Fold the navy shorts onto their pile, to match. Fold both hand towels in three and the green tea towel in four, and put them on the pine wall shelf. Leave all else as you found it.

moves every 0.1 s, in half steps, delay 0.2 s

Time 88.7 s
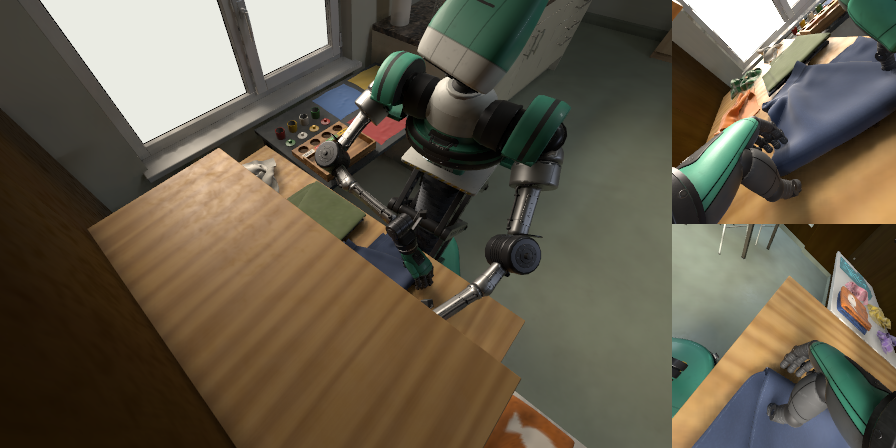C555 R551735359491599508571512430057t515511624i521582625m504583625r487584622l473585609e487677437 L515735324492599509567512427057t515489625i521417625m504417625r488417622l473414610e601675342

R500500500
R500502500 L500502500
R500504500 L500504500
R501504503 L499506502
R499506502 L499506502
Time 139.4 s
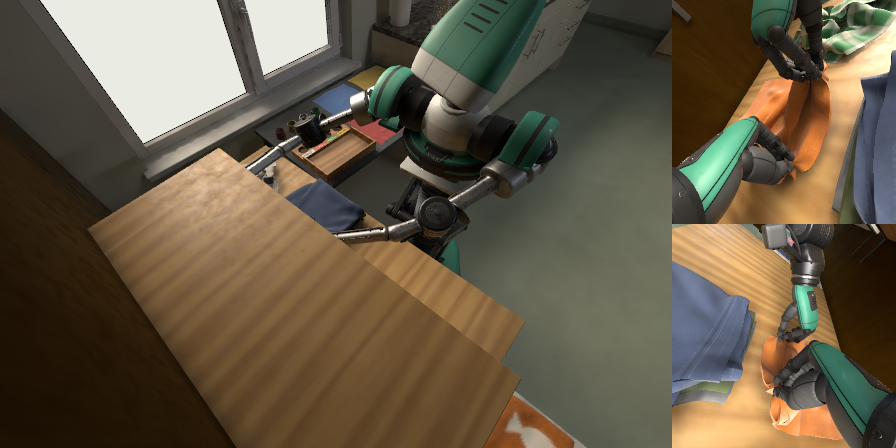C555 R427722388500600499550500413000t515536625i522551626m503551626r489544620l472548609e466673470 L451732360500600499599500512000t514462625i522451625m505451625r488453622l472451609e558668366

R504496500500510500500 L515466499500502500500
R504494500500512500500 L519468501500502500500
R506492500500512500500 L518468503500504500500
R508492501500510500500 L518472503e518484470
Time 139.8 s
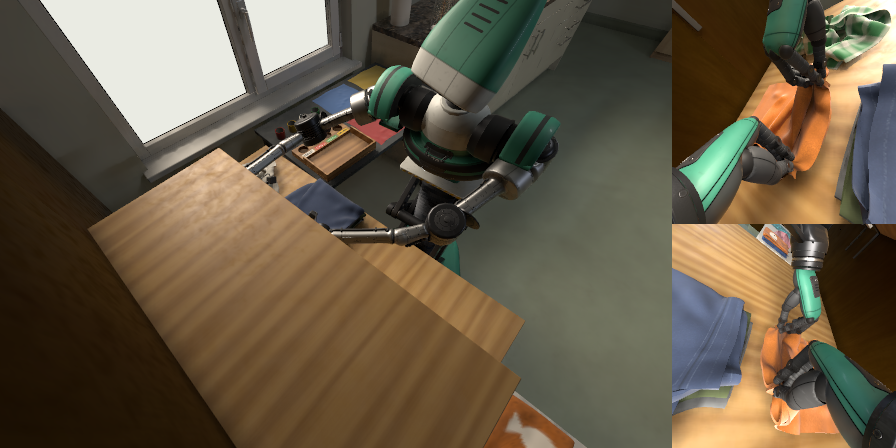C555 R428721387500600500544500410000t514536625i522551626m503551626r489544620l472548609e467673473 L454726360500600499599500511000t514462625i522451625m505451625r488453622l472451609e562667358

R506494502500508500500 L518476503e517482472
R504494501500506500500 L516482502500502500500e513482477
R503496499500506500500 L513488500e511486483
R503496499 L506492500
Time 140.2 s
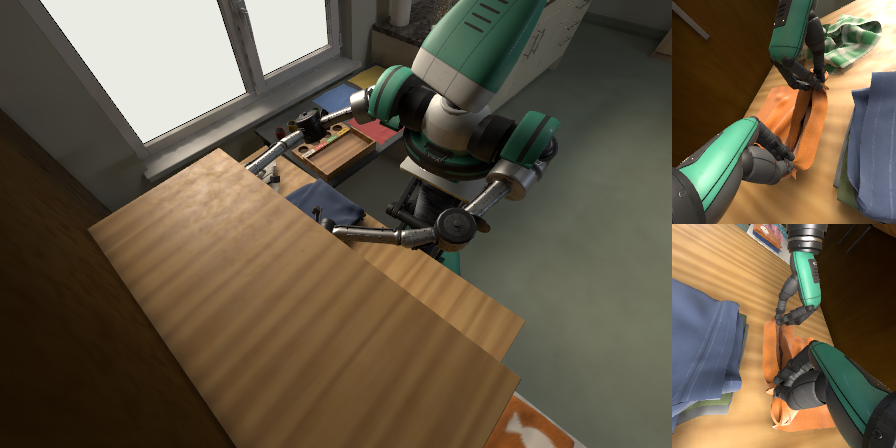C555 R429719388500600500539500408000t514536625i522551626m503551626r489544620l472548609e467673475 L458721361499600499600501509000t514462625i522450625m505451625r488453622l472451609e565664353

L504498500503500499500
L500498500
hold
hold
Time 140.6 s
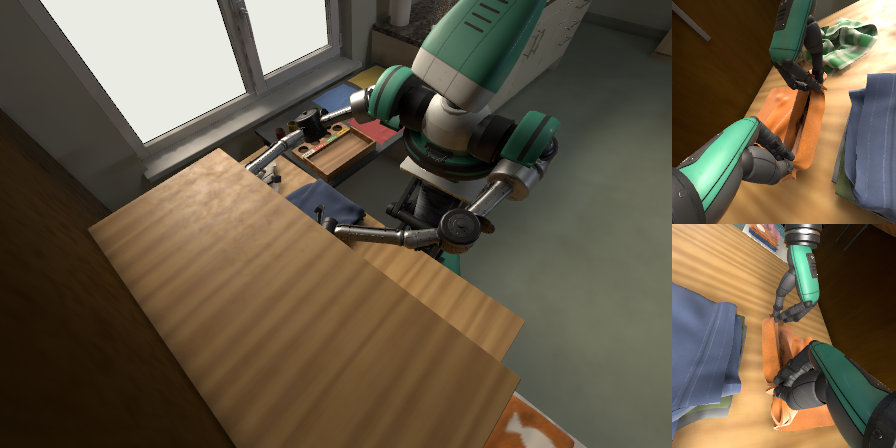C555 R429719387500600499537500407000t514536625i522551626m503552626r489545620l472548609e467673476 L458721361500600500600500509000t514462625i522450625m505451625r488453622l472451609e566663352

hold
L502500501
R507498494 L508498495
R516498485500502500500 L516496485
R529496474500504500500 L528492472
R540494466502506501500 L537490465
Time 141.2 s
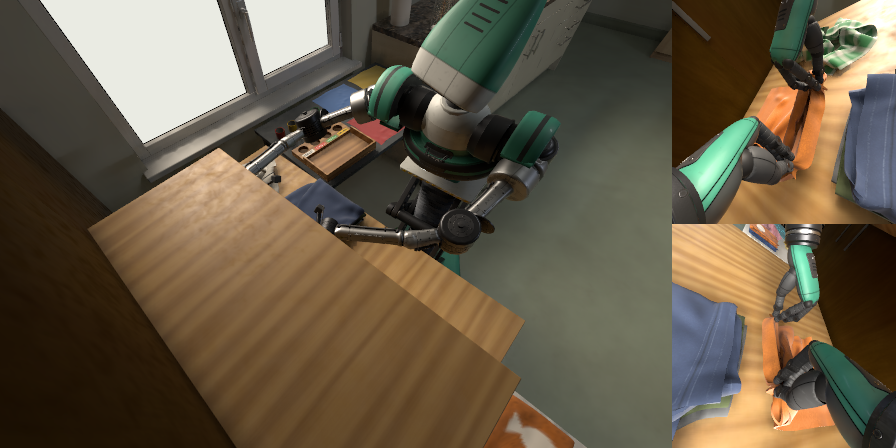C555 R430719386500600499537500407000t514536625i522551626m503552626r489545620l472548609e467673476 L460720360500600500600500509000t514462625i522450625m505451625r488453622l472451609e567663350

R548492458500506500500 L546488457
R554492454500506500500 L552488451
R554494452500506500500 L556488448e555492456
R555494450500506500500 L556490448e553490460
